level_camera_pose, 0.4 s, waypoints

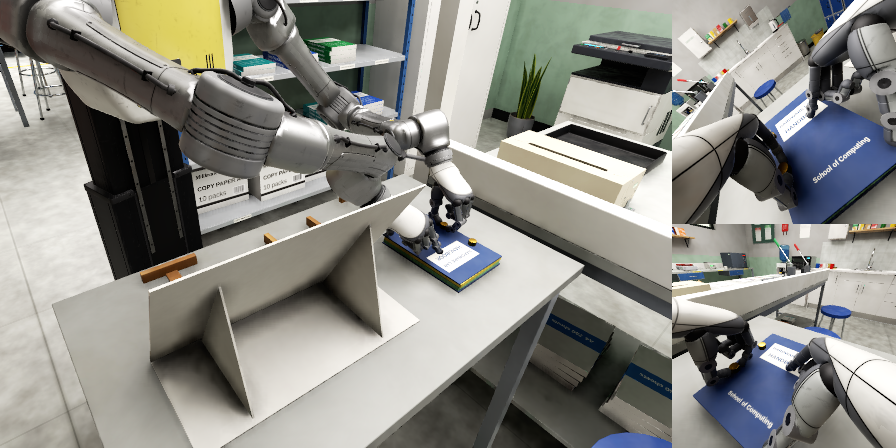R 198 527 758, 29 85 45, 81 4 -58, 70, tips 9 -9 133, 16 108 136, 7 47 81, -11 43 72. L 278 537 826, 2 100 -3, -57 3 82, 6, tips 17 -33 122, 19 -65 124, 7 -47 80, -11 -43 71. Base. Camera 565, 2 55 84, 100 -4 0
R549632439529585545581504442070t500500500i500500500m500500500r500500500 L570634457502600497443503582006t500500500i500500500m500500500r500500500 B500500500

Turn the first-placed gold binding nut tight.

R549635440529585544581503442068t500503501i497503499r501500500 L570634457499600497531503595000t501488497i502509495m500500496r500500496
